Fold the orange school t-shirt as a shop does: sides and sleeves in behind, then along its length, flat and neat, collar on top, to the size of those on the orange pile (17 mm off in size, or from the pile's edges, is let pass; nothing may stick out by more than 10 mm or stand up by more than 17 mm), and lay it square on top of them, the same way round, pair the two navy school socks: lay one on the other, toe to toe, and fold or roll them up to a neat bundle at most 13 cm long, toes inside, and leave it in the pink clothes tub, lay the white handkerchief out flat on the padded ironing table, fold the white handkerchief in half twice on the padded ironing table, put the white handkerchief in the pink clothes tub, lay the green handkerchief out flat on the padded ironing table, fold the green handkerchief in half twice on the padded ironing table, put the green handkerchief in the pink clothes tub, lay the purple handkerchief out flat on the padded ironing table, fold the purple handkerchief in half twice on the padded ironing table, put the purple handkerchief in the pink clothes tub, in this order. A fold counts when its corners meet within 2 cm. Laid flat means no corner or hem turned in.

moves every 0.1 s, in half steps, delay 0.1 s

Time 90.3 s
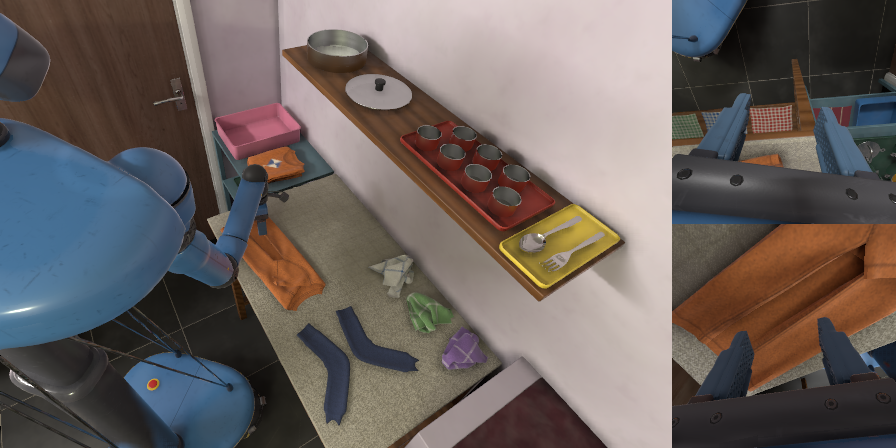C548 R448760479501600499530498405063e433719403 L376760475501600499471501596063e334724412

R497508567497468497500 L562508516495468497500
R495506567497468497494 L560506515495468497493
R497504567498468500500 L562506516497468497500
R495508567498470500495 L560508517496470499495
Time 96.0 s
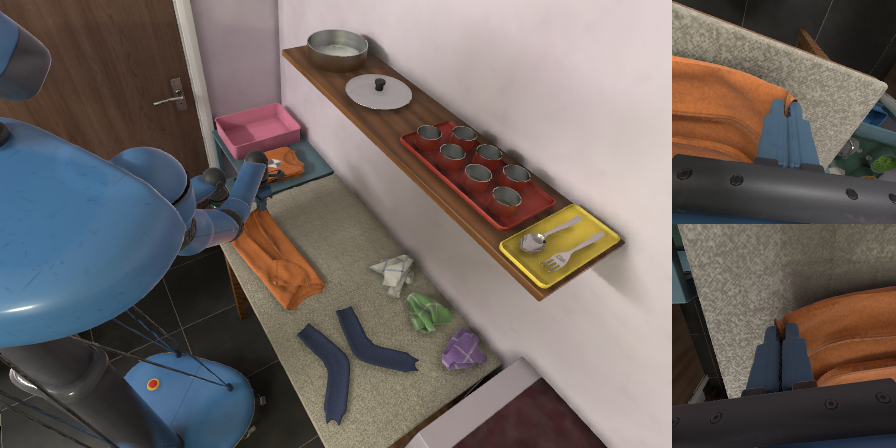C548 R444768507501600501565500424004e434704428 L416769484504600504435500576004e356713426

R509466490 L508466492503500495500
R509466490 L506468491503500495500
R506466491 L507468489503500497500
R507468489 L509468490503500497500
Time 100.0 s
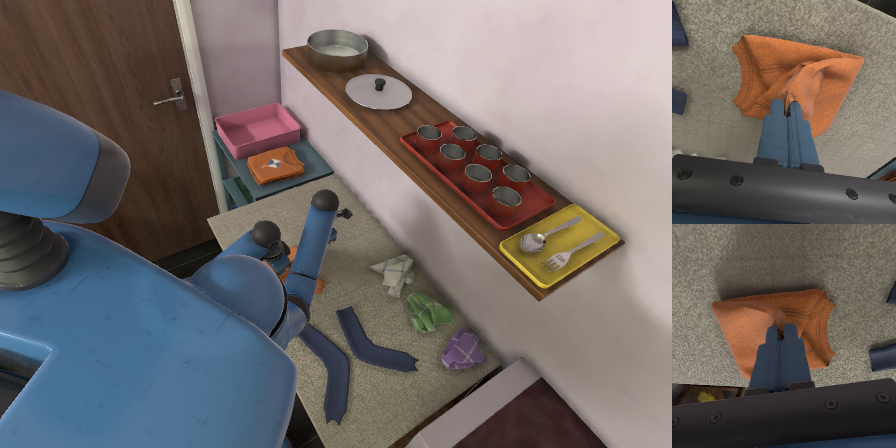C548 R499745443494600508565509424004e483711365 L471746420510597520436491576004e403715366

hold
hold
hold
hold
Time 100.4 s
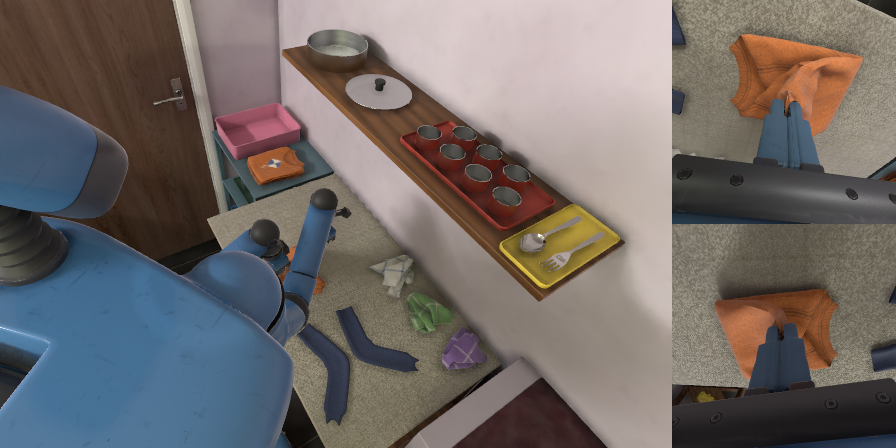C548 R499746444495600507565509424004e483711366 L470746421510598520436491576004e403715366

hold
hold
hold
hold
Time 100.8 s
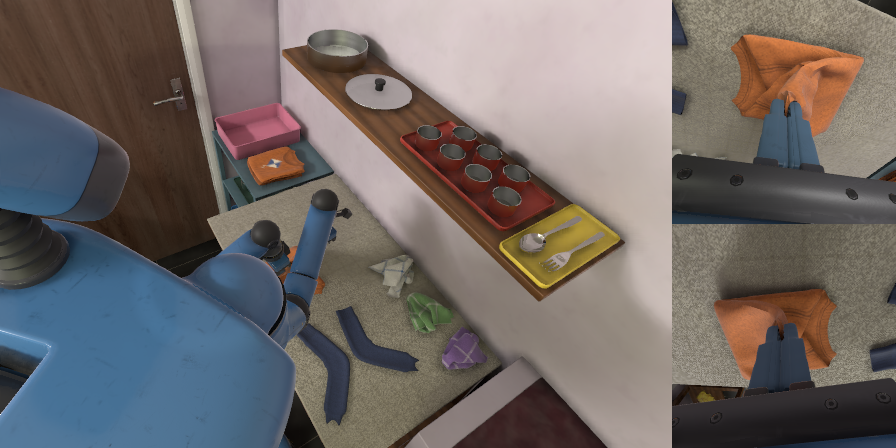C548 R499746444495600507565509424004e483711365 L471746421510598520436491576004e403715366

hold
hold
hold
R501512496503500505510 L501510496503500503510
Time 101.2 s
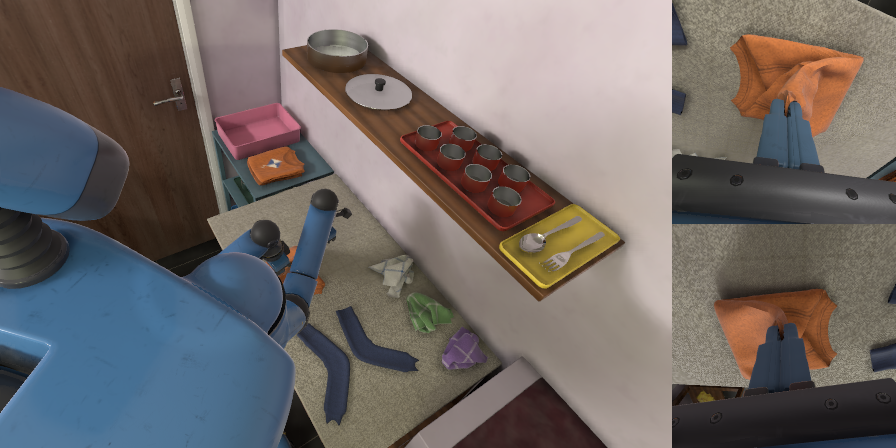C548 R499746444495600507565509424004e483711365 L471746421510598520436491576004e403715366

R504524493504500507503 L504522493507500504503
R504526491504500509500 L505528489509500504500
R504526491506498510500 L505528489509500506500
R504526491506498508500 L504526491509500506500
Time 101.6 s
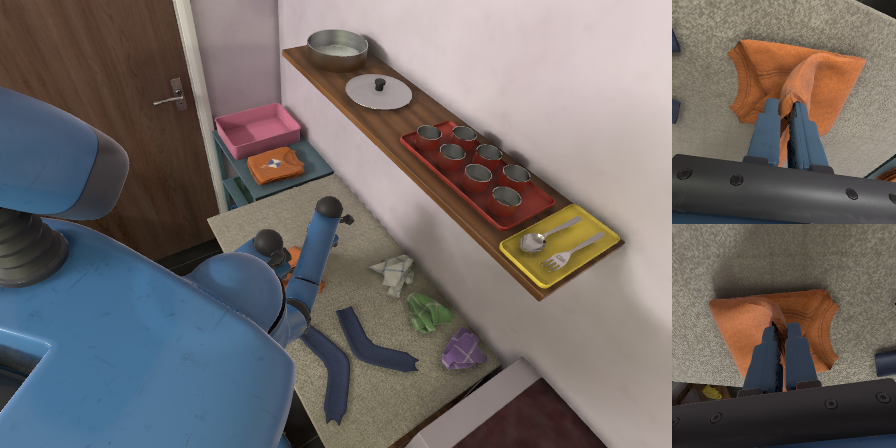C548 R499750442489599510564515425014e484713363 L471751419507597525436485575010e402716364

R504526491506500508500 L504524491509500504500
R504526491506500510500 L504526491507500504500
R504528491504500509500 L504526491507502504500
R506528491504500507500 L504528491509500506500
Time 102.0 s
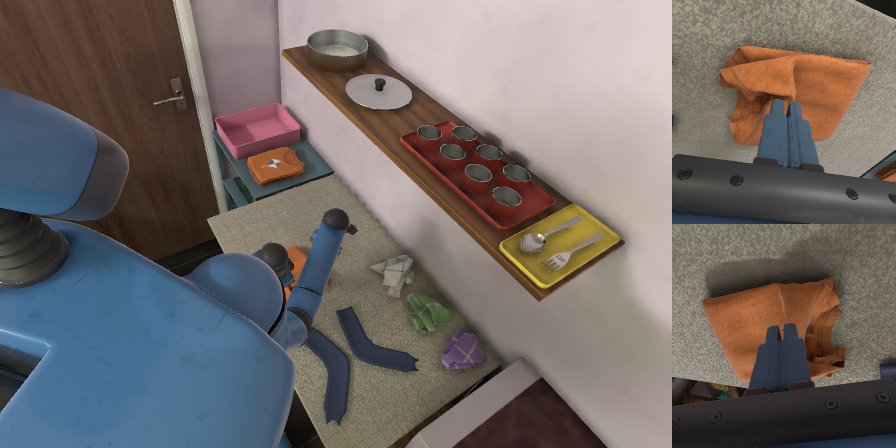C548 R501757440482597514563522426004e485715358 L472757417503595531437478574004e402717361

R506528491506498508500 L506528491509500506500
R506528491506498510500 L508528492507500506500
R506528491506500508500 L506528491507500506500
R506530491504500507500 L506528491507500506500
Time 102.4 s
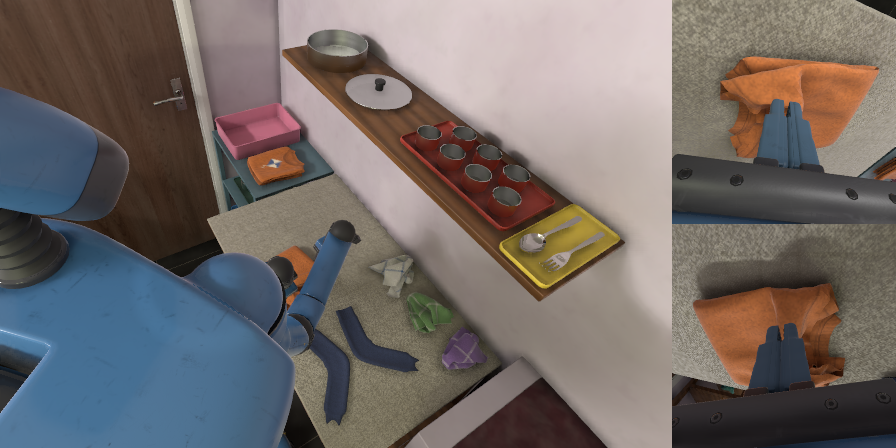C548 R502763438475595518562530427004e486717355 L474763415498593536438470573004e403717359

R506530491504500507500 L506530493505500503500
R505528495505500505500 L503530495505500503500
R503530497503500503500 L501530496505500503500
R500530498503500503500 L502528499503500503500
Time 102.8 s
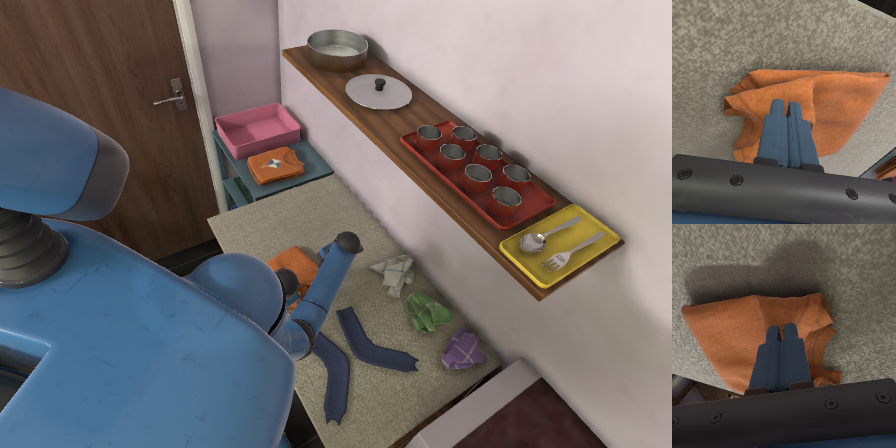C548 R503770437471593521561535428004e487718352 L475770414495591541439465571004e405716358

R500528498503500503500 L502528499501500502500
R500516498 L500516498
hold
R500500500
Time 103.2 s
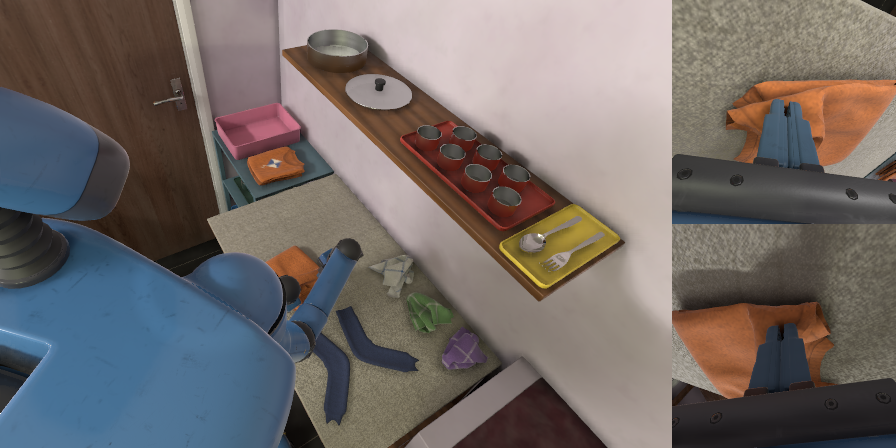C548 R504775437469593522560537429004e487718351 L475775414493591542440463571004e406716358

hold
L500500500
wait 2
R502498499
hold
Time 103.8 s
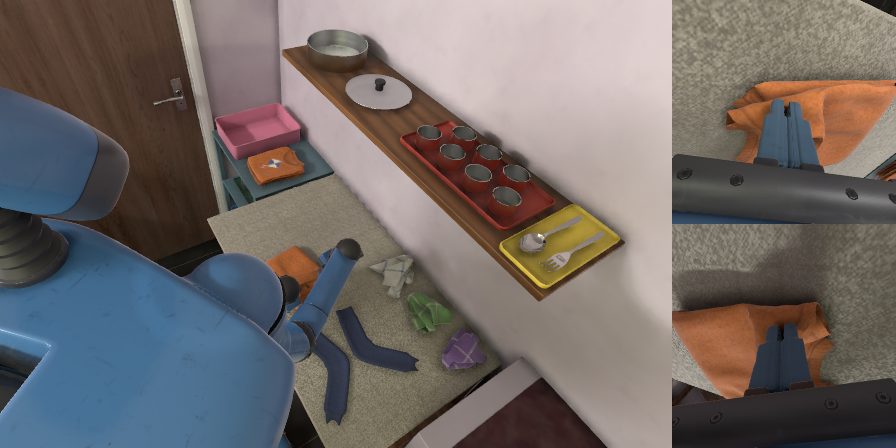C548 R504775437470593522560537429004e487718351 L475775414493591542440463571004e406716358

hold
hold
R500496498500500500505 L502494499502500500505
R501492496502500500508 L503490497502500500508
R501488496 L503490495
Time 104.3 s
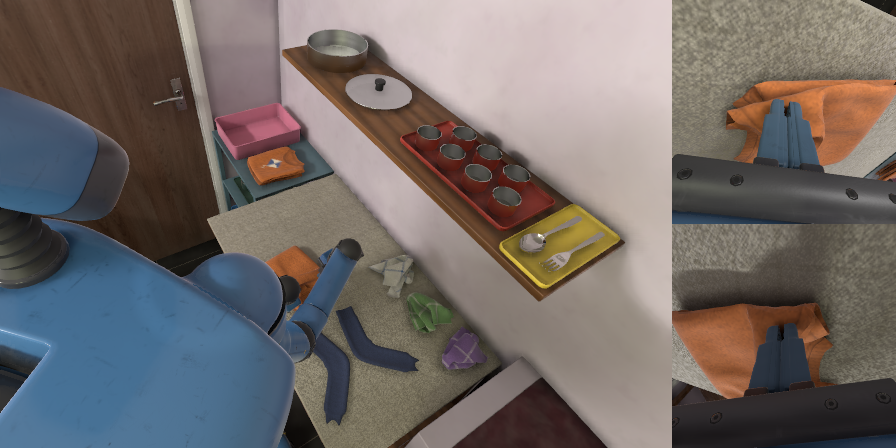C548 R504774436470593522560537429004e487718351 L475774414493590542440463570004e406716358

R501488496500500500512 L503490495500500500512
R501490496 L503488495
R503488497500498500512 L503488497500502500511
R500478500496498499500 L500480500497502497500
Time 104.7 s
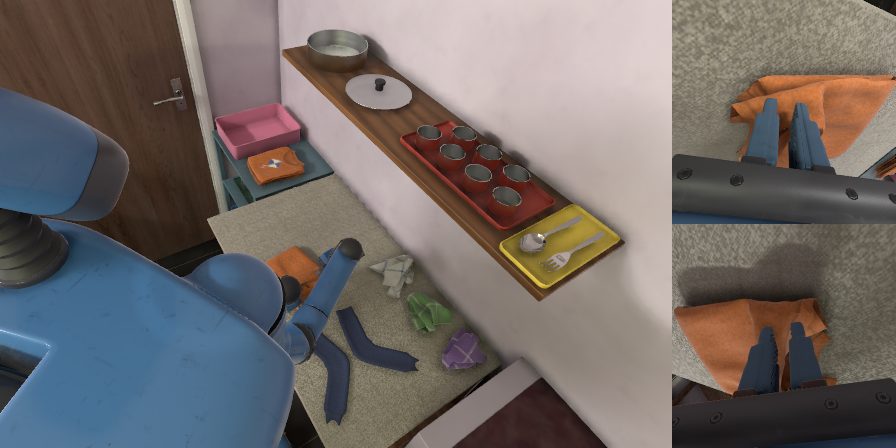C548 R504772435470592523560537429016e487719350 L476772412493590543440462570016e406716357

R497470503493500496511 L497470503493500494511
R495466505491500494500 L495466505493498494500
R495466505492500492511 L495468505493500494512
R495466505492500492500 L495468505491500494500
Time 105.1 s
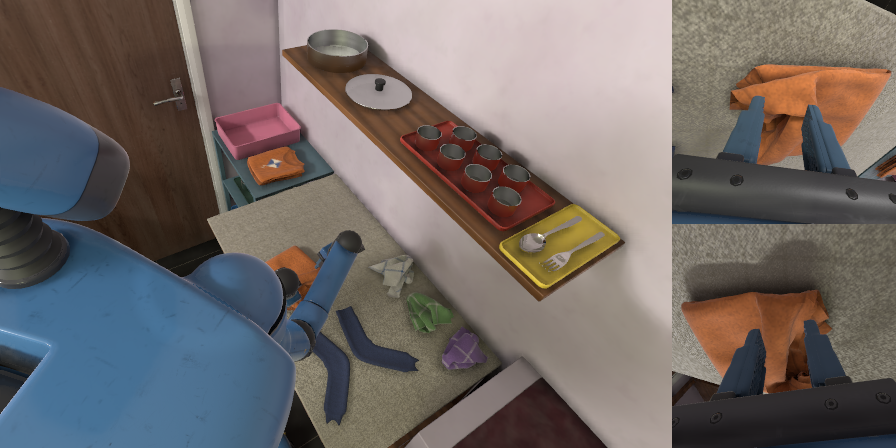C548 R504766436472594519561533428039e487718352 L476766413497592539439467572038e405716358

R497466505491500494508 L495468505491500494508
R495472513491500494500 L493470511489500493500
R493476521492500492509 L490476516489500493509
R492478525490500489500 L487478519489500493500
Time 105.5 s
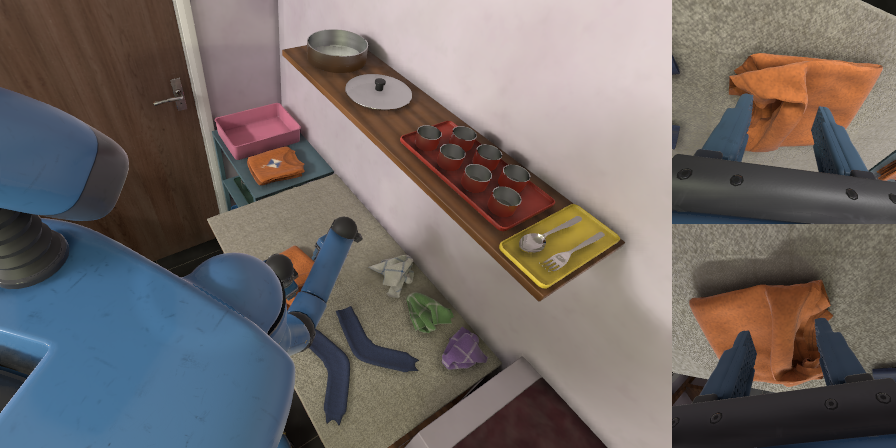C548 R503759438478597512563523426065e487714359 L474758415503595532437477574065e403717361

R490478524490500489509 L485478519487498495509
R490478522492500490500 L487478519487498495500
R490476522492500490508 L489478518489500493508
R492476525490500489500 L489476518489500493500
